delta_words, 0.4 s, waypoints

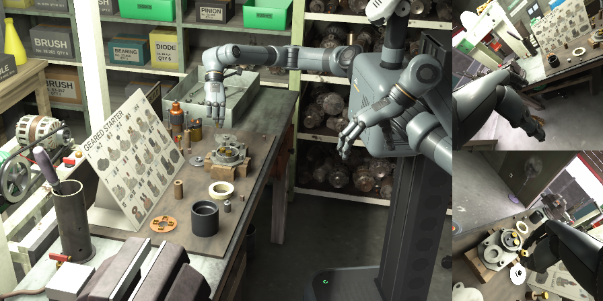R -33 885 1750, -6 100 -8, 4 -8 -100, 5, tips 16 31 123, 25 60 125, 6 45 63, -14 43 56. L 330 672 1194, 0 100 -1, 100 0 8, 96, tips 17 13 122, 29 -106 123, 6 -107 125, -18 -107 121. Base. Camera 1848, 0 49 87, 100 1 0

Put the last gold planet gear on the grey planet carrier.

R right 37 down 37 near 56 ccw 18 close 5t503510497i499491497m500500500r500500500 L near 1 tipaway 0 B500500500
